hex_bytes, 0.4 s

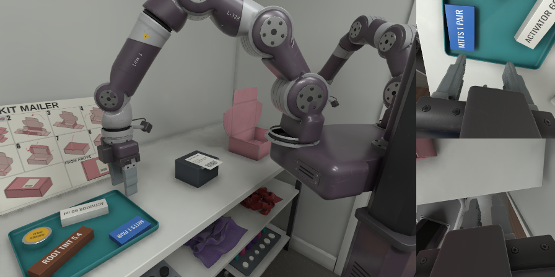R 512 299 1106, -10 99 9, 66 0 75, 20. L -201 313 507, 1 100 1, -74 0 68, 58. Base. Camera 423, 1 34 94, 100 -4 0

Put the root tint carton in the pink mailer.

7FD801807800800800CA1DB88218617FD7F945E629800800800
